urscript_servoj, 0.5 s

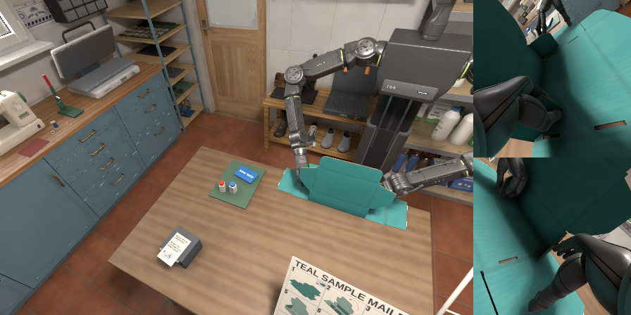R joints 50 63 -96 91 121 3 -53, 491 -269 887, 22 15 -96, 79 55 27, 81, tips 13 -10 103, 17 89 104, 3 90 105, -11 90 102, -24 88 86. L joints 62 21 -105 74 75 -20 -6, 501 -12 864, 1 -6 -100, -45 89 -6, 0, tips 15 -36 102, 14 -45 104, 4 -44 104, -10 -42 101, -21 -43 91. Torso joints 874. Base. Camera 1257 -70 1832, -55 -43 -71, -53 84 -9
servoj([0.8774, 1.0935, -1.6668, 1.5857, 2.1173, 0.0466, -0.9221]) # right
rq_move(0) # right
set_thumb([0.013, -0.010, 0.103]) # right
set_index([0.017, 0.089, 0.104]) # right
set_middle([0.003, 0.090, 0.105]) # right
set_ring([-0.011, 0.090, 0.102]) # right
set_little([-0.024, 0.088, 0.086]) # right
servoj([1.0798, 0.3716, -1.8285, 1.2847, 1.3064, -0.3498, -0.1082]) # left
rq_move(255) # left
set_thumb([0.015, -0.036, 0.102]) # left
set_index([0.014, -0.045, 0.104]) # left
set_middle([0.004, -0.044, 0.104]) # left
set_ring([-0.010, -0.042, 0.101]) # left
set_little([-0.021, -0.043, 0.091]) # left
set_torso([0.874])
set_base([0.000, 0.000, 0.0000])

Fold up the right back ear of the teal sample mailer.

servoj([1.0956, 0.8857, -2.0285, 1.7480, 2.7113, 0.6570, -1.1737]) # right
set_thumb([0.013, -0.010, 0.104]) # right
set_index([0.019, 0.089, 0.104]) # right
servoj([1.0697, 0.3542, -1.8352, 1.2380, 1.4079, -0.3508, -0.1934]) # left
set_thumb([0.017, -0.062, 0.088]) # left
set_index([0.017, -0.030, 0.098]) # left
set_middle([0.004, -0.038, 0.101]) # left
set_ring([-0.010, -0.040, 0.101]) # left
set_little([-0.023, -0.043, 0.091]) # left
set_base([0.000, 0.000, -0.0004])
